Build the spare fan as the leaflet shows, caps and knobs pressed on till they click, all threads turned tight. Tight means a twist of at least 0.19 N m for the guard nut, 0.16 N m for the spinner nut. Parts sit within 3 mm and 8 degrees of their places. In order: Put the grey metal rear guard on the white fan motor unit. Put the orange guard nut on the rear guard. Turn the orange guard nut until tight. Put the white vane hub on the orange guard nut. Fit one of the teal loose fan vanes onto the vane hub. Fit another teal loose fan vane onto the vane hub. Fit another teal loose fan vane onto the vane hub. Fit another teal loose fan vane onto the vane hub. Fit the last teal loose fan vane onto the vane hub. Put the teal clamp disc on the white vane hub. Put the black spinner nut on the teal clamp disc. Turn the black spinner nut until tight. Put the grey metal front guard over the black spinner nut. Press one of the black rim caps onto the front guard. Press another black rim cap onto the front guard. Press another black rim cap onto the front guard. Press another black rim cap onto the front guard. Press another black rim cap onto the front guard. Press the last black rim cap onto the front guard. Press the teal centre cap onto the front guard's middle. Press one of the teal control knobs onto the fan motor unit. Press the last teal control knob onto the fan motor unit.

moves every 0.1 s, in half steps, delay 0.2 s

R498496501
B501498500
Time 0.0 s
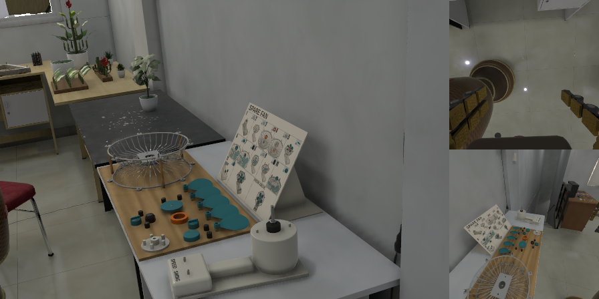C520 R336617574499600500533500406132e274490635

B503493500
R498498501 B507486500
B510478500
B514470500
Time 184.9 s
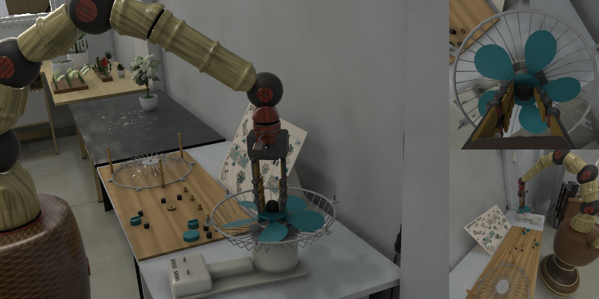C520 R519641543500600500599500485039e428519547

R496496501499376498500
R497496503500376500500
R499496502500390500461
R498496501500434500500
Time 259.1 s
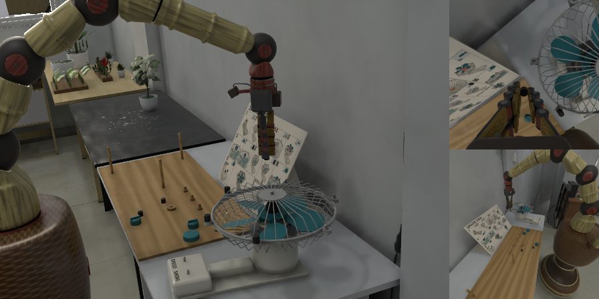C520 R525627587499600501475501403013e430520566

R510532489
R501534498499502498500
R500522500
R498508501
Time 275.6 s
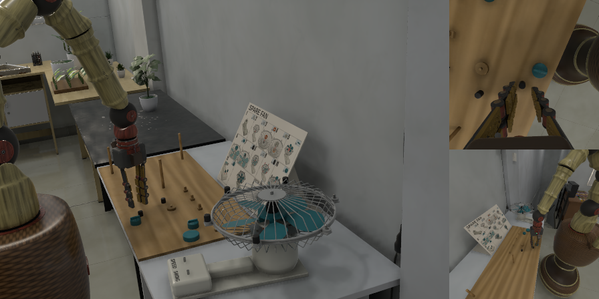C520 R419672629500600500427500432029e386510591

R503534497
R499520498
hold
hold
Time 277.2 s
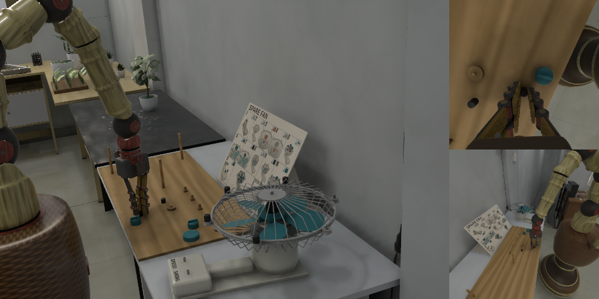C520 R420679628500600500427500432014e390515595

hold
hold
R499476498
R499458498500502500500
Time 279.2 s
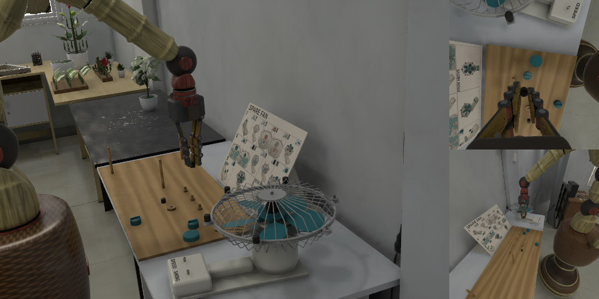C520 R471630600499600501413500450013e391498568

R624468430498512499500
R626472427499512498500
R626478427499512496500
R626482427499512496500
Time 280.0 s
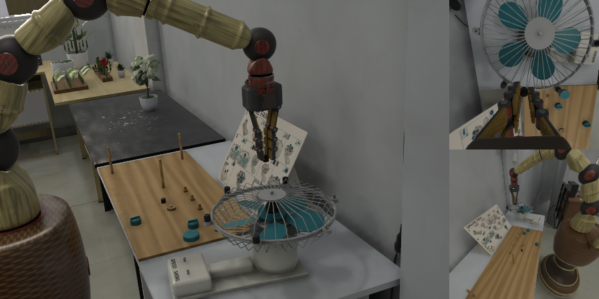C520 R525620570499600500406499466013e426516559

R615516436499510496500
R606524441499510498500
R587538452499508498500
R567550464499508498500
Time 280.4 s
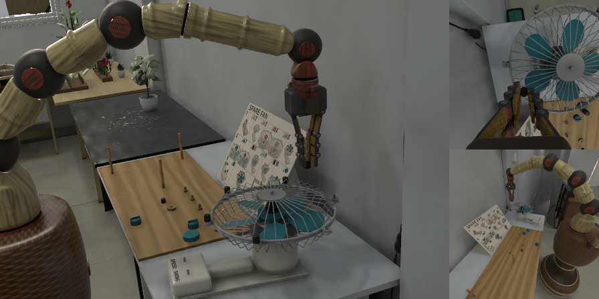C520 R549623557499600500404499474013e445535554

R538554480
R516548492499504496500
R502532499
hold
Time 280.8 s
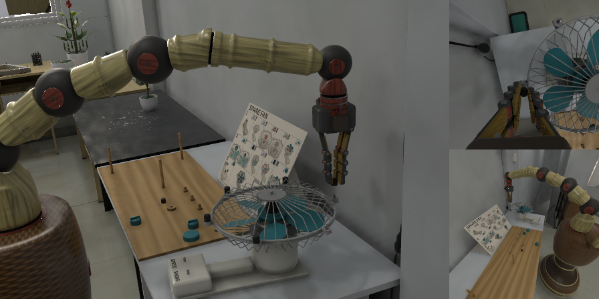C520 R559634551499600500403499478013e454550551

hold
hold
hold
hold
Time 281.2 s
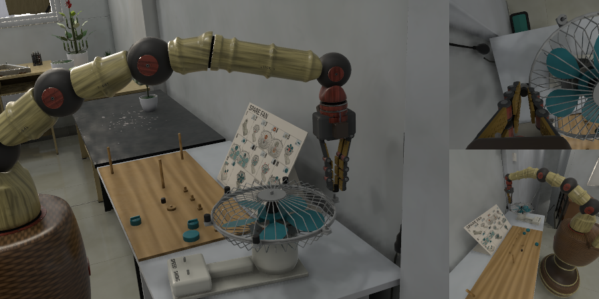C520 R559636551500600500402500478013e454550551

R494496502
R493496504
R493496504
hold
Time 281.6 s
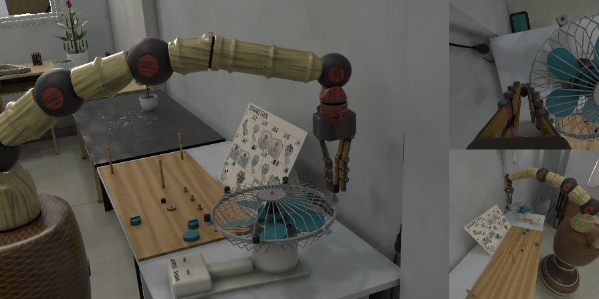C520 R559636551500600500402500478013e454550551

hold
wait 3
R494498502
R494500502
R494502502498500501500
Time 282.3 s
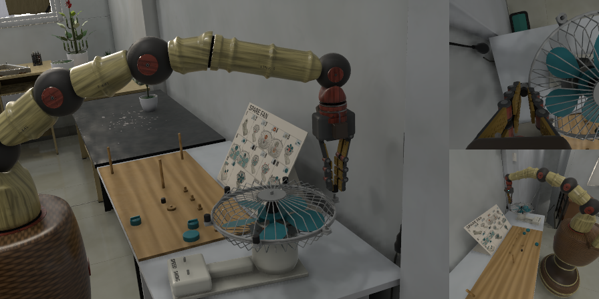C520 R559636551500600500402500478013e454550551

R496504501
R497506503
R497508503
hold
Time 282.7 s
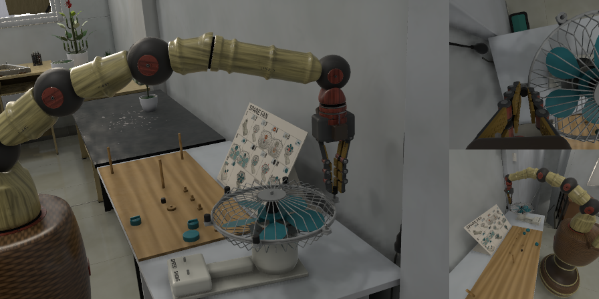C520 R559637551500600499402500478013e454550552

hold
hold
R496502501
R496504501
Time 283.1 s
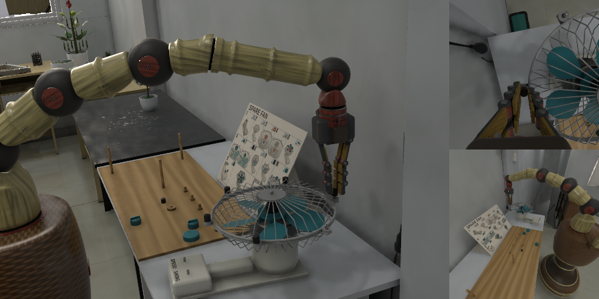C520 R559639552500600499402500478013e454551552

R494508500
R494506500
R494506500
R494510502
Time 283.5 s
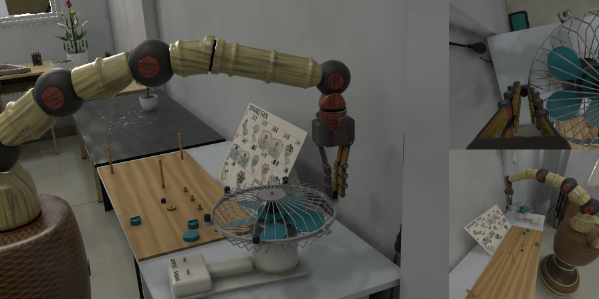C520 R559640551500600499402500478013e454551552

R492514500
R492518500
R490522501501500502500
R490526501
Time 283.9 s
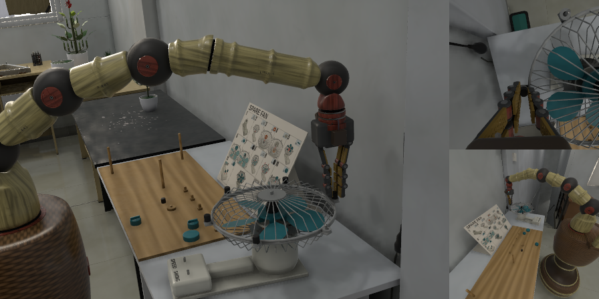C520 R559640551501600500402501478013e454551552

R488530501
R485534500
R485538500
R485542500
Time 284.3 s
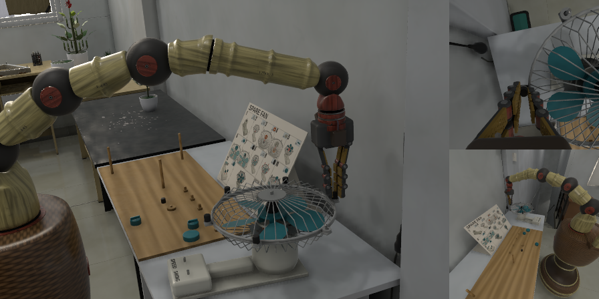C520 R559640552502600500402502478013e454551552

R498498501501500502500
R496498501
hold
hold
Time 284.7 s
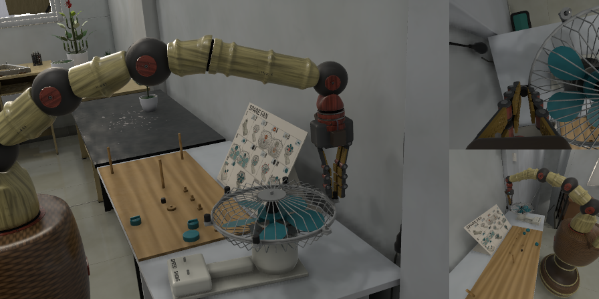C520 R559640552501600500402501478013e454551552

R496498501500500500500
hold
R494496502501500502500
R494494502
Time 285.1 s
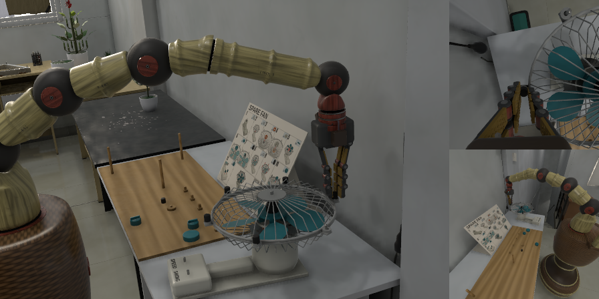C520 R559640552501600500402501478013e454551552

hold
hold
hold
R494494502500500500510
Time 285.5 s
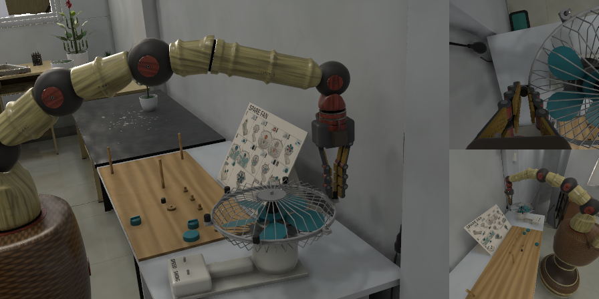C520 R559640552501600500402501478013e454551552

R494494502500500500508
hold
hold
hold
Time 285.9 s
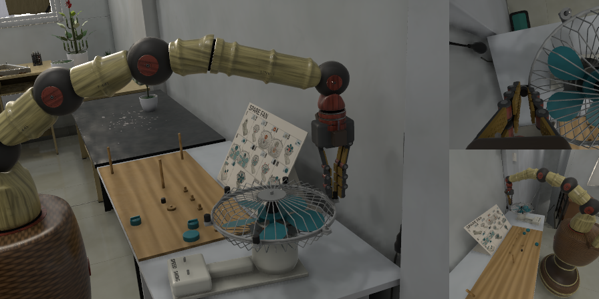C520 R558640552501600500402501478017e454550552

hold
hold
hold
R494476502
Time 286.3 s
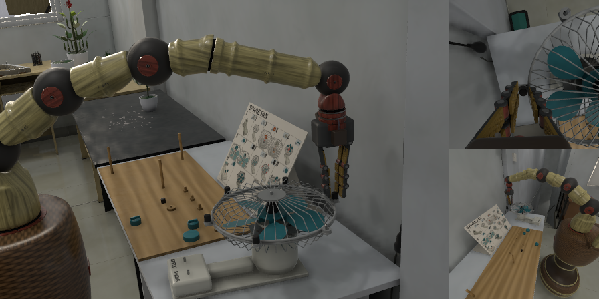C520 R558640552500600500402500478021e454550551

R493456504500502500500
R481438513500504500500
R464440526500506500500
R438446548498506501500
R418452565498508501500
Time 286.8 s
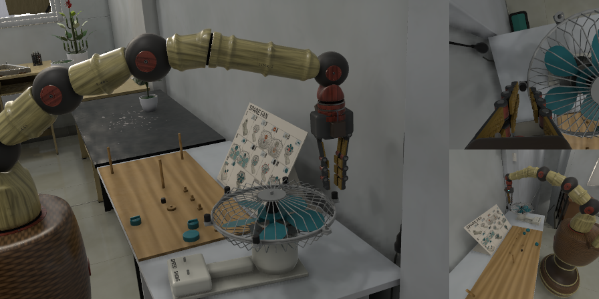C520 R556632553500600500402500480021e450543553

R399462581501510502500
R390472585501512502500
R387484588501512502500
R387492590501512502503
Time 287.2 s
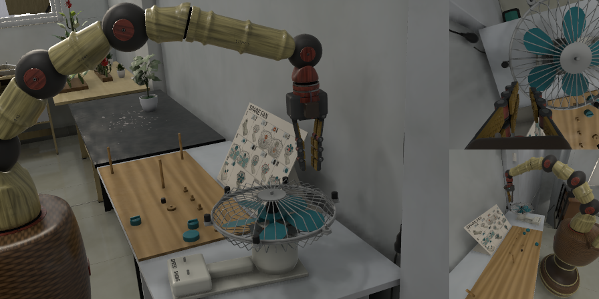C520 R540624567500600500401500486021e435524559

R387498590501512502500
R387502588501512502500
R387506588501512502500
R387508588501512502504
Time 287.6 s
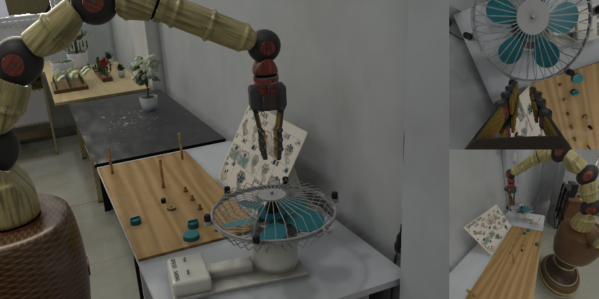C520 R520623582501600499400501493021e423514565

R387514588501512502500
R388518586502512501500
R388522586502512501500
R390524585502512501500
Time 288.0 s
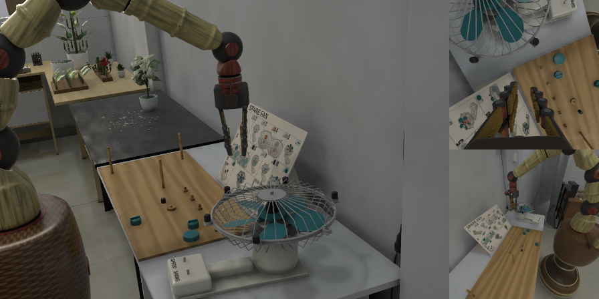C520 R494626603501600499400501503025e405505572

R392530585501512502500
R392536583501512502503
R394540582502512501500
R395546582502512501500
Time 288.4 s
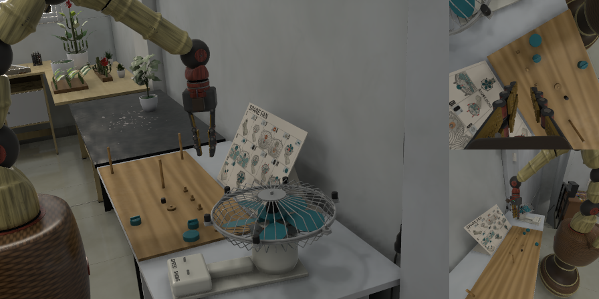C520 R472632620501600499401501511025e395502578

R397554579502512501500
R401562578503512503500
R409574572503512503500
R419582563501512502500
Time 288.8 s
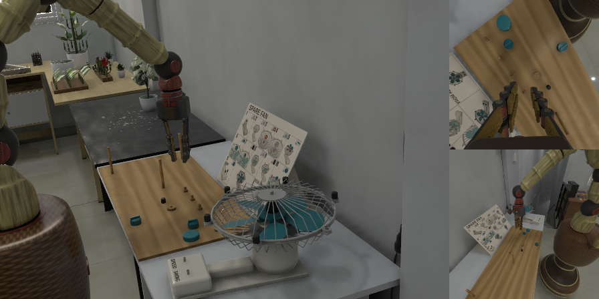C520 R451642637501600499402501519028e390504586

R438580546501510502500
R459570532502508501500
R477556516
R490544509502504499500
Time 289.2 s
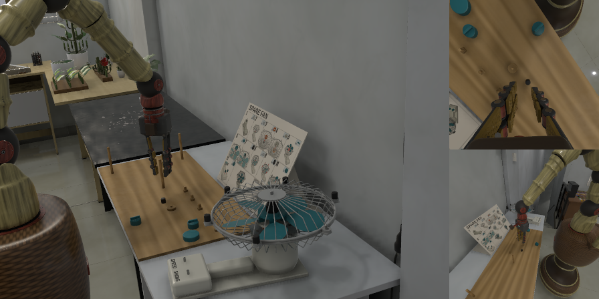C520 R436658649500600498404500527028e391511597

R497540503502504499500
R498540501
R499526498
R499508498
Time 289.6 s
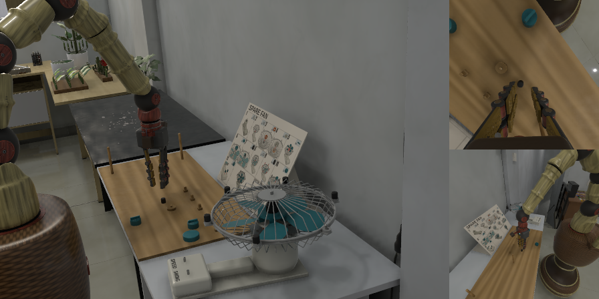C520 R434668651500600499404500530028e393516602

hold
hold
hold
hold
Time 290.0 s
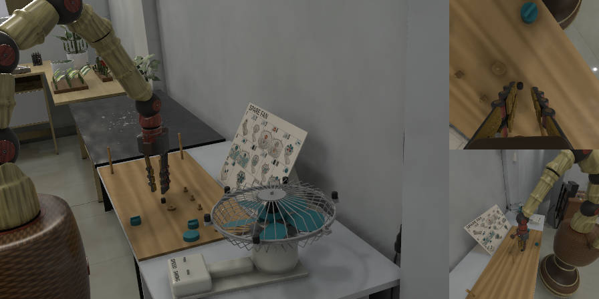C520 R434671651500600500405500530028e394517602

hold
R501498496
hold
R500496494
hold
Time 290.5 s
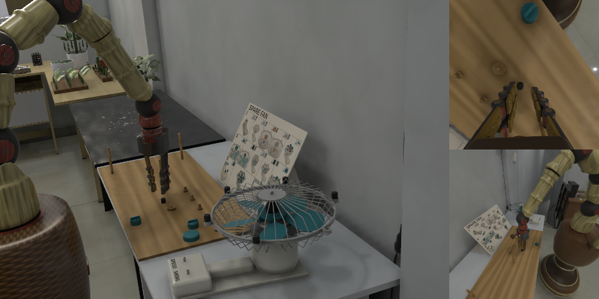C520 R434671651500600500404500530028e394517602

hold
hold
R503512497
R507528496
R507540494
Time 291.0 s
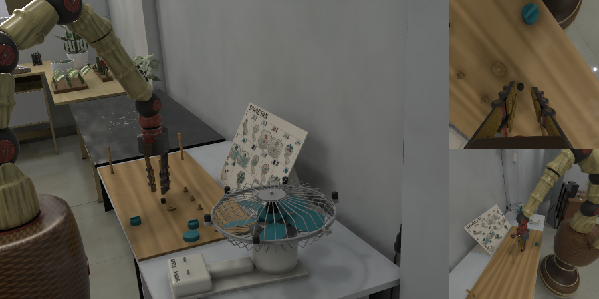C520 R434671650500600500405500530028e394517602

R503534497
R499518498
R499504498
hold
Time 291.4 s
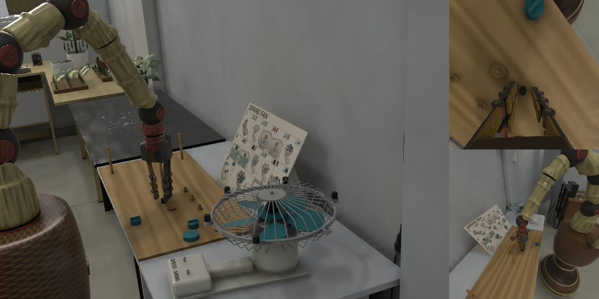C520 R435678650499600499405500530028e397521605

R499496498500500500472
hold
hold
hold
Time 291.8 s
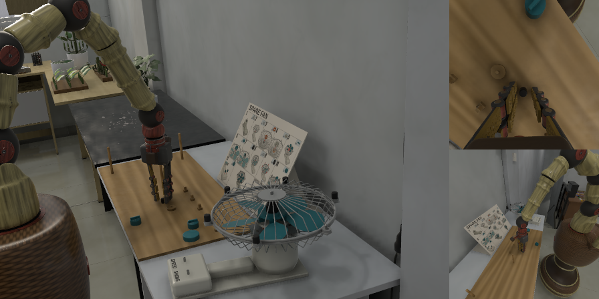C520 R435679650500600499405500530028e398522605

hold
hold
hold
hold
